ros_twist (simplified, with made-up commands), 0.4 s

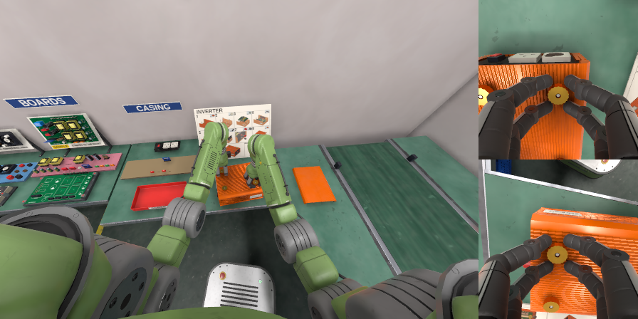R 499 -21 923, 0 0 -100, -43 90 0, 13, tips 19 -15 146, 18 14 146, -18 15 146, -18 -14 146. L 544 149 923, 0 0 -100, 96 27 0, 12, tips 19 14 147, 18 -14 147, -18 -14 146, -18 14 147. Base. Head 7 52. Camera 109 10 1584, 61 7 -79, 12 -99 0

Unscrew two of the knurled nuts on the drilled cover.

right_twist: {linear: {x: 0.000, y: -0.001, z: -0.001}, angular: {x: -0.01, y: 0.00, z: -2.07}}
right_gripper: {position: 0.013}
right_thumb: {thumb_x: 0.000, thumb_y: 0.000, thumb_z: 0.000}
right_index: {index_x: 0.000, index_y: 0.000, index_z: 0.000}
right_middle: {middle_x: 0.000, middle_y: 0.000, middle_z: 0.000}
right_ring: {ring_x: 0.000, ring_y: 0.000, ring_z: 0.000}
left_twist: {linear: {x: 0.000, y: 0.000, z: 0.001}, angular: {x: 0.00, y: -0.01, z: -2.07}}
left_gripper: {position: 0.013}
left_thumb: {thumb_x: 0.000, thumb_y: 0.000, thumb_z: 0.000}
left_index: {index_x: 0.000, index_y: 0.000, index_z: 0.000}
left_middle: {middle_x: 0.000, middle_y: 0.000, middle_z: 0.000}
left_ring: {ring_x: 0.000, ring_y: 0.000, ring_z: 0.000}
cmd_vel: {linear: {x: 0.000, y: 0.000}, angular: {z: 0.000}}
head: {pan: 0.00, tilt: 0.00}
